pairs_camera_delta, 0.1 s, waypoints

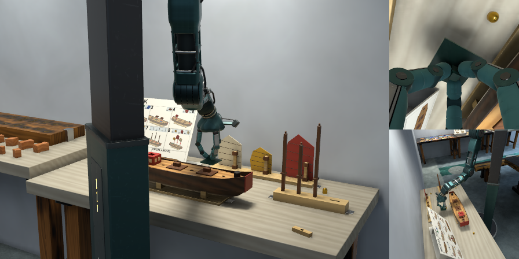R 59 93 1869, 1 97 23, -59 19 -79, 12, tips 0 -13 151, 13 7 152, -13 7 152. Base. Camera 1377, 0 -97 -24

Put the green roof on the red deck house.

position x=-92 y=-35 z=-13 rotation rx=+0.0 ry=-2.1 rz=+0.1 grip=-12 thumb thumb_x=+0 thumb_y=+8 thumb_z=-4 index index_x=-14 index_y=-8 index_z=-8 middle middle_x=+15 middle_y=-7 middle_z=-8 | base forward=+0 left=+0 turn_left=+0.0
